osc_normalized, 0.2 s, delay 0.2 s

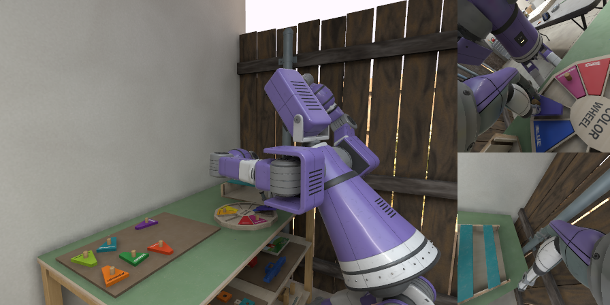R 474 -409 436, 0 0 -100, 87 -50 0, 96, tips 15 -12 123, 21 106 124, 4 106 125, -13 107 122. L 379 -87 67, -10 -9 -99, 99 -11 -9, 8, tips 15 -32 124, 24 -56 125, 6 -54 126, -10 -40 63. Base. Camera -342 800 469, 74 -66 -14, -67 -74 -2

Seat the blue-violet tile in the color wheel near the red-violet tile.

[0.000, 0.000, 0.000, 0.000, 0.000, 0.000, -1.00, 0.000, 0.000, 0.000, 0.000, 0.000, 0.000, 0.000, 0.000, 0.000, 0.000, 0.000, 0.000, 0.009, 0.006, -0.011, -0.010, 0.031, -0.021, 1.00, 0.000, 0.000, 0.000, 0.000, 0.000, 0.000, 0.000, 0.000, 0.000, 0.000, 0.000, 0.000, 0.000, 0.000, 0.000]
